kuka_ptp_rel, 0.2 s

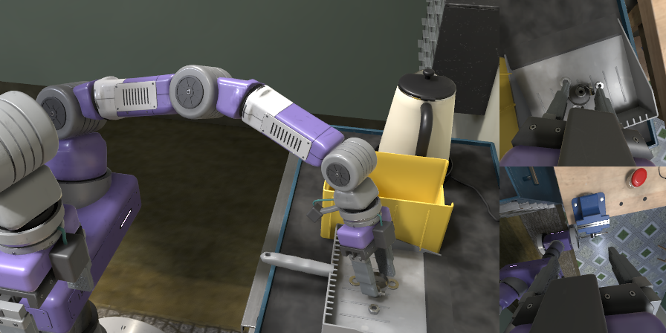R joints 17 -3 -2 87 -19 89 -19, 325 -400 298, 0 0 -100, 0 -100 0, 94. L joints -14 70 8 42 -26 55 -3, 681 -31 42, 32 -18 -93, -48 -88 0, 49. Torso joints 270. Camera 613 -734 779, -18 79 -59, 98 21 -1

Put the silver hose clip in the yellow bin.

L: PTP_REL {A1 -0.58, A2 -0.81, A3 0.24, A4 -1.95, A5 0.38, A6 2.76, A7 -0.52}
L: GRIP(46.6)
